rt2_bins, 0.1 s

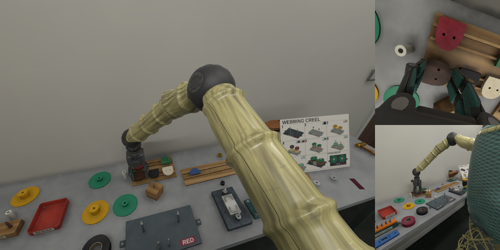R 753 238 43, 0 0 -100, 27 -96 0, 58. Base. Camera 140 -1 738, 84 -1 -54, -2 -100 0

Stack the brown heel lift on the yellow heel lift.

0 128 128 133 128 128 128 140 128 128 128
